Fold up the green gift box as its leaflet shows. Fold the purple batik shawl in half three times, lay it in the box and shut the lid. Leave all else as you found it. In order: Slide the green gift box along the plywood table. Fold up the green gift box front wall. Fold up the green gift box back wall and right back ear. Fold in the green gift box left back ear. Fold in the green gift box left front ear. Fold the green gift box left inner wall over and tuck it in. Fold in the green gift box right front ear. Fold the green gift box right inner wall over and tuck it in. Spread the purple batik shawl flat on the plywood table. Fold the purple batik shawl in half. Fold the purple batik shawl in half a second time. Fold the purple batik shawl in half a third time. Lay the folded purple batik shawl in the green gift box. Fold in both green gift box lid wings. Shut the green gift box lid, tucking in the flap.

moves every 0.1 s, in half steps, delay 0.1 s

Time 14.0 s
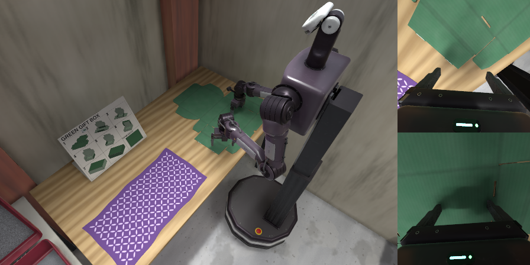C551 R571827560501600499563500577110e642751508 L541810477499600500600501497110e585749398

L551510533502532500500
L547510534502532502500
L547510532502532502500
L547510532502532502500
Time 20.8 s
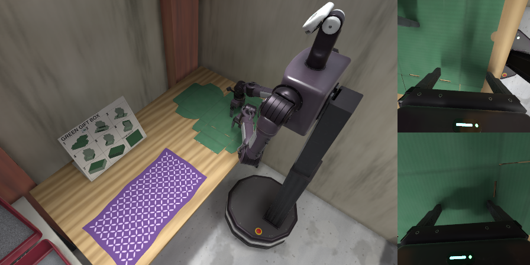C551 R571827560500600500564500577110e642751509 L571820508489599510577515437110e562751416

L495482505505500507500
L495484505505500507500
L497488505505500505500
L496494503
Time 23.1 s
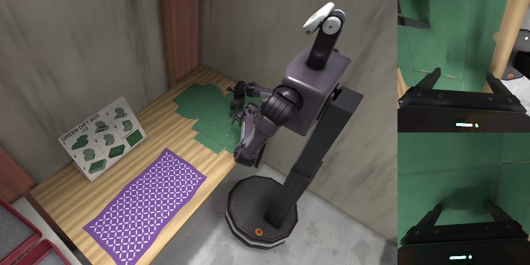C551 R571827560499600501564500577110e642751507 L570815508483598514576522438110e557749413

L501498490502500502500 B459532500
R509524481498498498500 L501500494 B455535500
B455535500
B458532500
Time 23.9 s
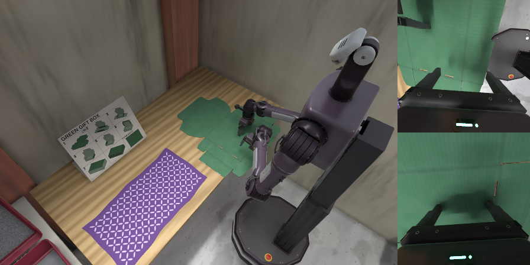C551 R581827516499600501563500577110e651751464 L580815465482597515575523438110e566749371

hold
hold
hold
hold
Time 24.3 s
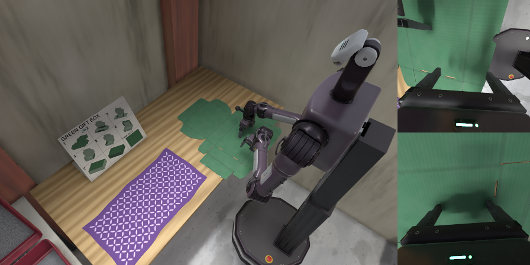C551 R581827515500600500563500577110e652751464 L579815465482597515575523438110e566749371

R500502500500500500500 L501504494502500502500
L504506483505502505500
L506508471510502511500
L511512460512504516500
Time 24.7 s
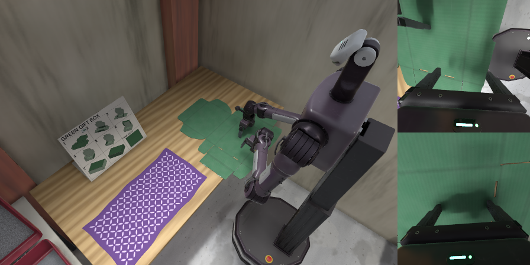C551 R580827515500600500563500577110e652751464 L580816464481597516575525438110e563749370

L505518465515504520500
L501522476519502520500
L500524482519500522500
L496526484517500522500
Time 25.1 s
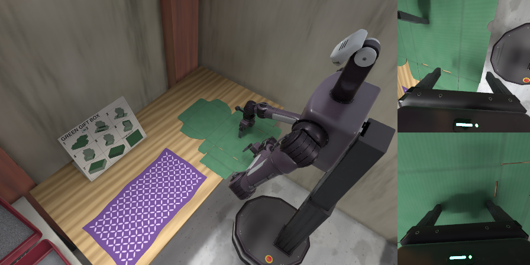C551 R581827515500600500563500577110e652751464 L581819457468590528569543441110e546741374

L487528496512502516500
L483528506507502509500
L483520510
L487512510
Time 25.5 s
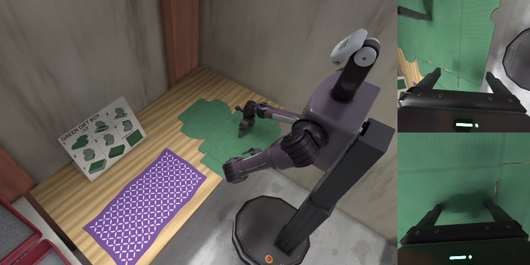C551 R581827515500600500563500577110e652751464 L578824456457582537562557446110e541736386

L493500507500500500500
L498490502
L500480500
L500474500
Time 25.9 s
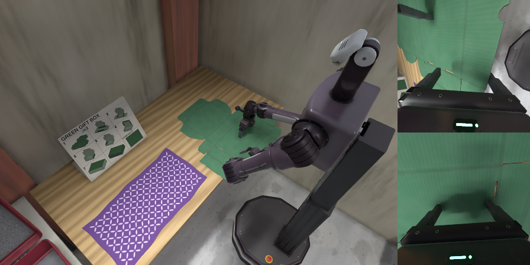C551 R581827515500600500563500577110e652751464 L576823458457582537562557446110e540735385

L498470502
L497470505
L493472507500500498500
L491474511497500496500
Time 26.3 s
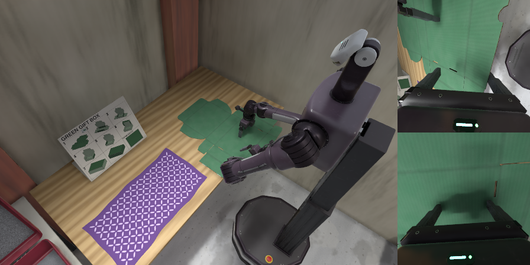C551 R580826515500600500564500577110e652751464 L575818458457582537562557446110e538734385

L490478514495498495500
L486480518493498491500
L485484520492500487500
L483486521490498485500
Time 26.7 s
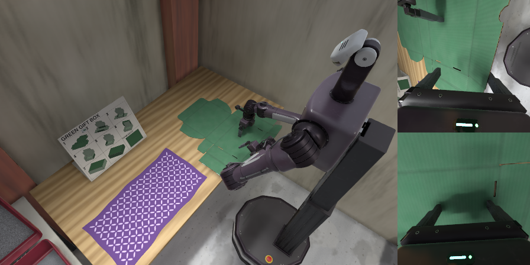C551 R580826516499600500564500577110e651751464 L573813460460586533564552443110e540736377

L481490523490498485500
L481494523490498485500
L481496523490498485500
L481500521488498486500
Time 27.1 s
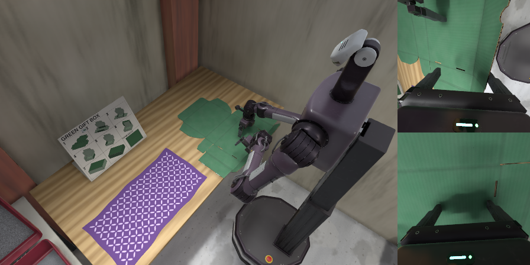C551 R580827516499600500564500577110e651751464 L568810464472593524570537439110e555745368

L481504521488498484500
L480504519488498484500
L482506519488498484500
L482510519488498484500
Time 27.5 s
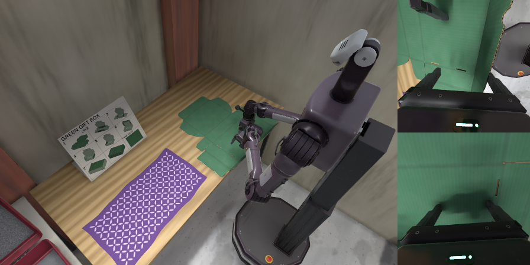C551 R580827516499600500564500577110e652751464 L564811468482597515573524436110e566749371

L484512518490498485500
L486510516490498487500
L488508514493498491500
L493508511495498493500
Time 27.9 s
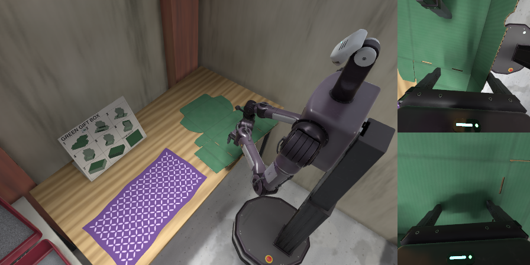C551 R580827516499600500564500577110e652751464 L560813471493600506575509435110e575750380

hold
L500502502
hold
hold
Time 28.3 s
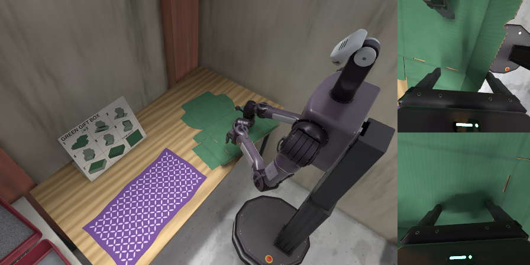C551 R580827515500600500564500577110e652751464 L559814473496600503576505435110e576750384

R502504498 L502500500500500500500
R502510498
R502514500
R502516500
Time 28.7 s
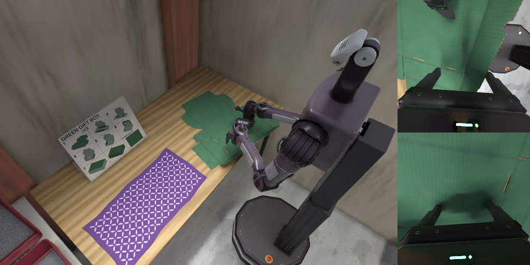C551 R580827515500600500563500577110e652751464 L559814472496600503575505435110e576750384

R502518500
hold
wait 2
L499500506502506502500
L500498512505512503500
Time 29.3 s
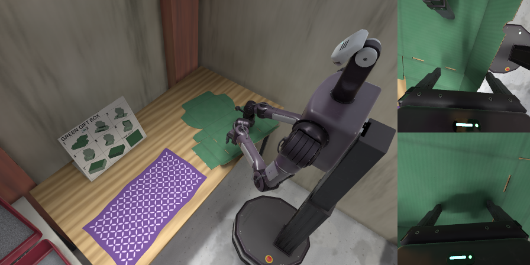C551 R580827515500600500563500577110e651751464 L559814472496600503575505434110e575750384

L497494519507518505500
L495494523509522507500
L489496526507518505500
L483500527505512503500
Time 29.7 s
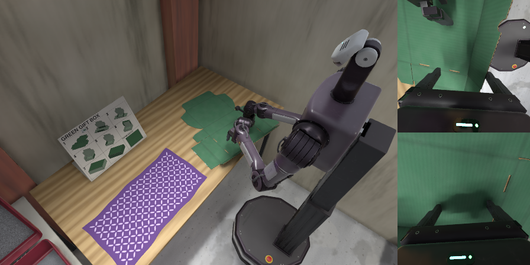C551 R580827515500600500564500577110e651751464 L559812475493599508566511425110e573750384

L479502525502504500500
L479504523498500498500
L479506521496500499500
L479508521496500499500
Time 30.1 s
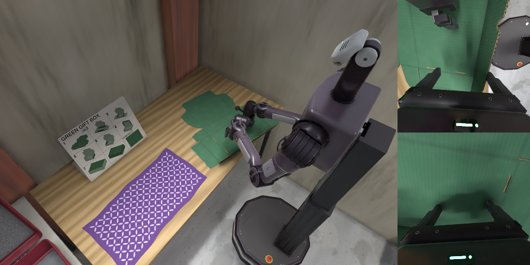C551 R580827516500600500564500577110e651751465 L555812480494599508562510422110e571748389

L481512521495500497500
R506520497 L483512521
L486510516500500500500
L490510514500500500500
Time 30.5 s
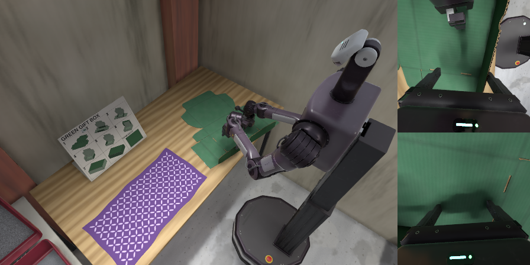C551 R580827516500600500564500577110e651751464 L551813485497600504562505422110e569745398

hold
L496506503
hold
hold
L501506496
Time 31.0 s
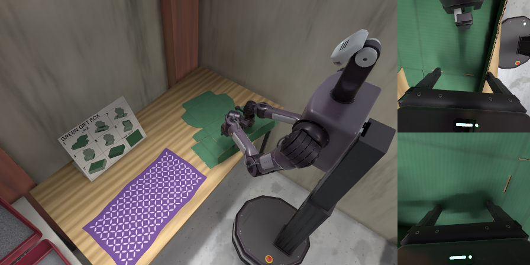C551 R580827516500600500564500577110e651751464 L551814486498600504562505421110e569744399

L505506491
L510506484
L513506480500498502500
L513504480
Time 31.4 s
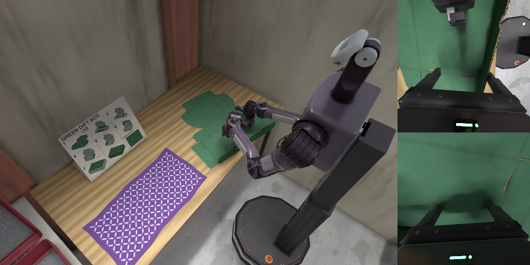C551 R580827516500600500564500577110e651751464 L552814483498600504562505422110e570746397

L515504480
L512502484500500502500
L509502489500500502500
L505502493
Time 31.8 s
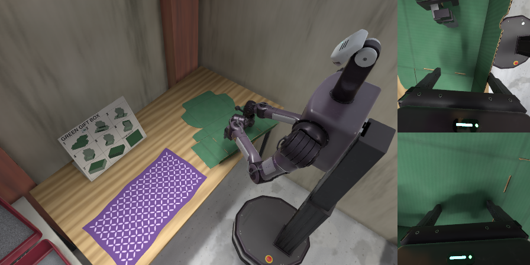C551 R580827516500600500564500577110e651751464 L555814480496600505562506422110e572748392

hold
hold
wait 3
L498502502
hold
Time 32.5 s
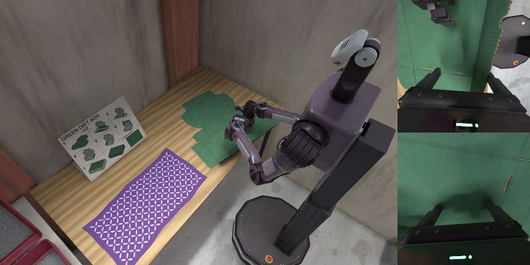C551 R580827516500600500564500577110e651751464 L556814479496600505562506422110e572748391

hold
hold
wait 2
Le487496506
L499500504
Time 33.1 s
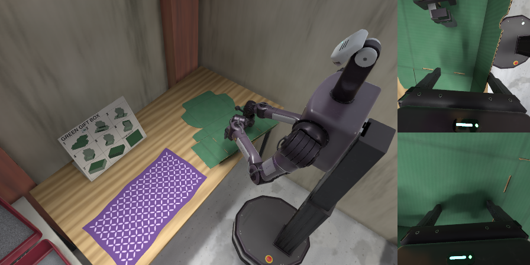C551 R580827516500600500564500577110e651751464 L555814479496600504563506422110e572748391

L497500510500502500500
L496498517502504502500
L495496525502504502500
L492498529500502500500
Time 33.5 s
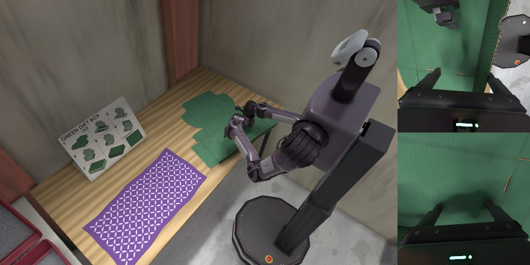C551 R580827516500600500564500577110e651751464 L555813481496600505561507421110e569747393

L490500532
L486502530498500498500
L486504528497500496500
L484506529497500494500
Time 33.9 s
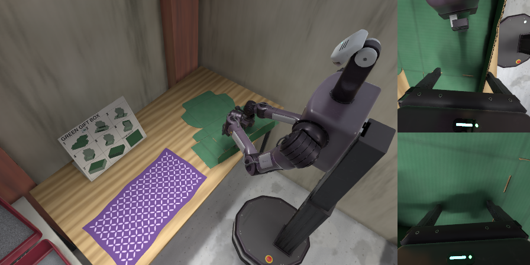C551 R580827516500600500564500577110e651751464 L552814487497600503560504420110e567744400

L483510527497498496500
R505520495 L485510524498498498500
L489510520
L492508513500500500500e487482520
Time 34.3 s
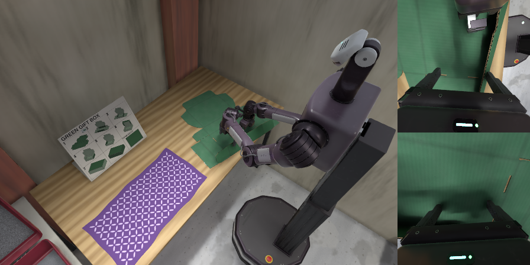C551 R580827516500600500564500577110e651751464 L549816491500600500560500420110e565739408

hold
L499502504
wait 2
L499502504
Le483488510
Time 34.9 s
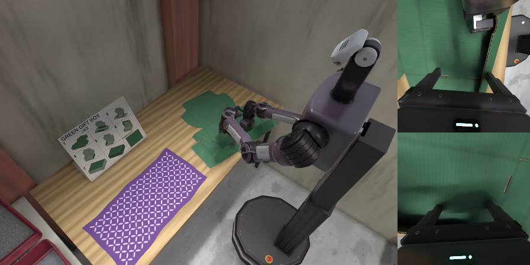C551 R580827516500600500564500577110e651751464 L548816492500600499560499420110e563737411

Le472478518
Le472474518
Le474472520
Le475472522
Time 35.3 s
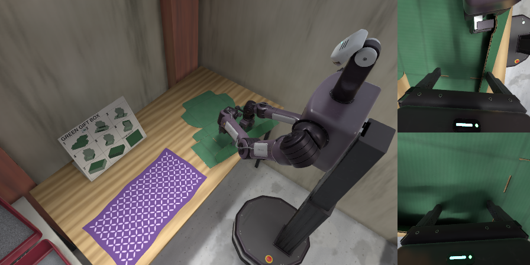C551 R580827516500600500564500577110e651751464 L548816492500600499560500420110e558731415

Le479472521
Le483470521
Le485470520
Le487472522
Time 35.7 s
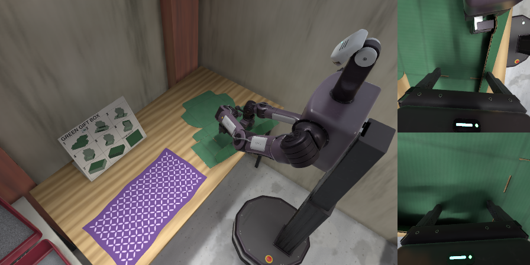C551 R580827516500600500564500577110e651751464 L548816492500600500560500420110e554725419

Le491472521
Le493472519
Le497474519
Le498476516
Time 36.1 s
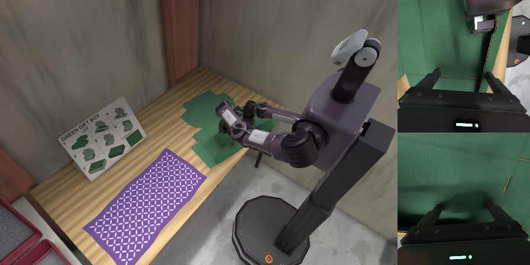C551 R580827516500600500564500577110e651751464 L548816492500600500560500420110e552720423

Le498478516
Le498478514
Le500480514
Le500480512
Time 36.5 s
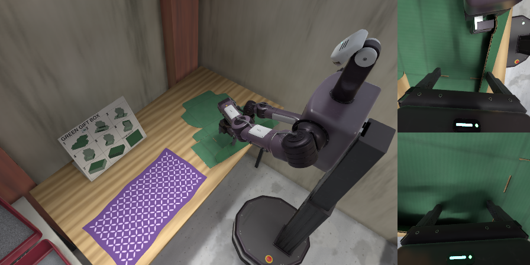C551 R580827516500600500564500577110e651751464 L548816492500600500560500420110e552714427

L498502502e499480510
Le499480510
Le497480510
L502496498
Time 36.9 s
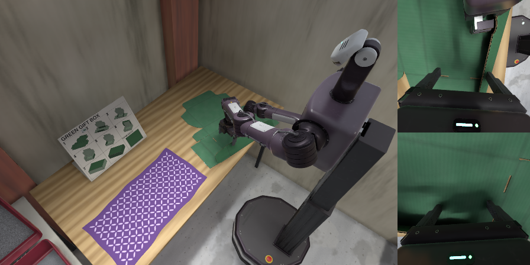C551 R580827516500600500564500577110e651751464 L548816492500600500560500420110e552711429

L505484491e464480487
L505470481502498500500e444476475
L504458471502496500500e433474465
L497450464502492500500
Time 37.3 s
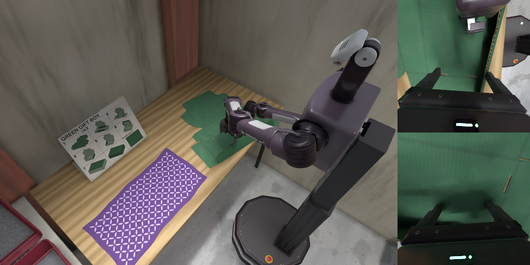C551 R580827516500600500564500577110e651751464 L550811489500600500561500421110e541705425

L490450457500486500500
L481458452500478500500
L475468451500472500500e451478452
L466476456500470500500
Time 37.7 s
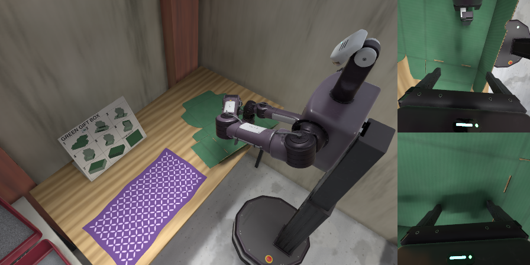C551 R580827516500600500564500577110e651751464 L547802481500600501569501427110e530702416

L455484466498468498500
L444492477498468498500
L438496486500468500500
L442498492500472500500
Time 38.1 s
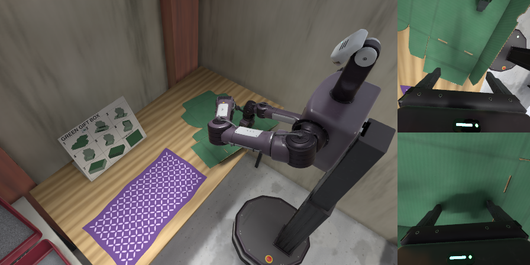C551 R580827516500600500564500577110e651751464 L538797474500600501584501446110e523699408

L455498498500478500500
L472500502500486500500
hold
hold
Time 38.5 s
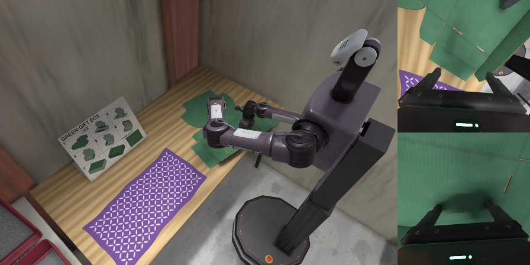C551 R580827516500600500564500577110e651751464 L527797473500600501592500462110e522699405

hold
hold
L515502494500506502460
L531504488502512502460
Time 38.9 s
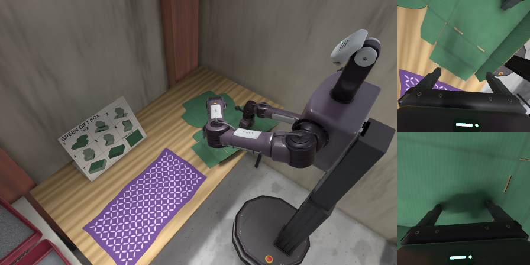C551 R580827516500600500564500577110e651751464 L527797473500600501592501461110e522699405

L548506481503520504460
L560506480503526506500
L568510482505528505460e497500494
L570512484505528505460
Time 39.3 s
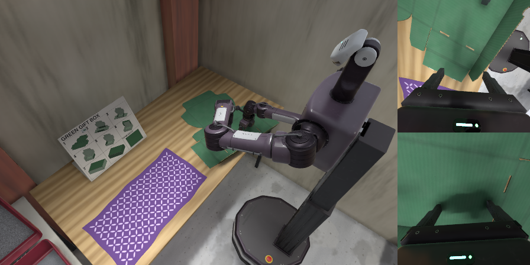C551 R580827516500600500564500577110e651751464 L539797469497600504584505446086e521700402

L569514488505528505461
L568518495505528507500
L567526503505528507500
L564532507507526507500
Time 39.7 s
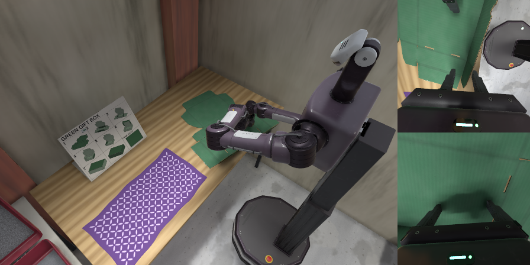C551 R580827516500600500564500577110e651751464 L554801467493599509570511430040e522701404

L550544513507522507500
L534552515503516506500
L514548514
L498534512
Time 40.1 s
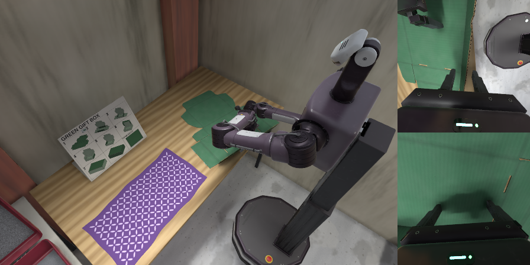C551 R580827516500600500564500577110e651751464 L564810470490599513559517421040e528707409

L489518510
L489502512500500498500e501492510
L488494518498500498500
L485494522496500499500
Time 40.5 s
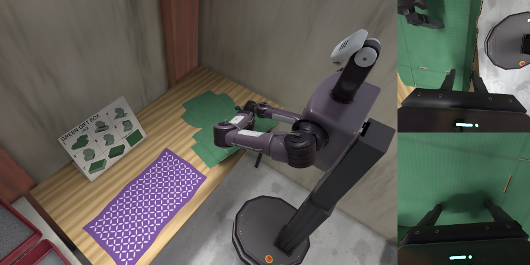C551 R580827516500600500564500577110e651751464 L561813473491599512559515421040e530707412

L483498525498500498500
L482500527
L482504527
L480506527
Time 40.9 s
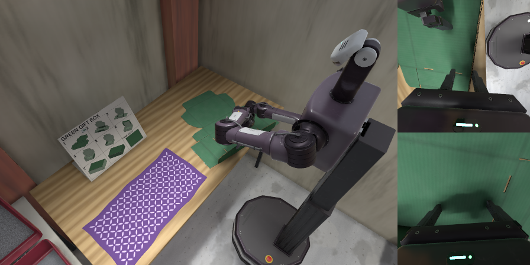C551 R580827516500600500564500577110e651751464 L558812478492599511559514420040e531707414

L481510525
L481514525
L483520523
L485522520
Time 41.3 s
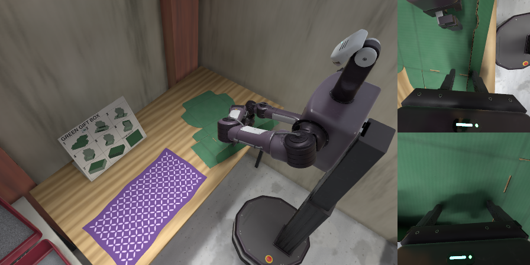C551 R580827516500600500564500577110e651751464 L553815484492599511559514420040e535708418

L486526518
L488528516
L491528511
L491528511
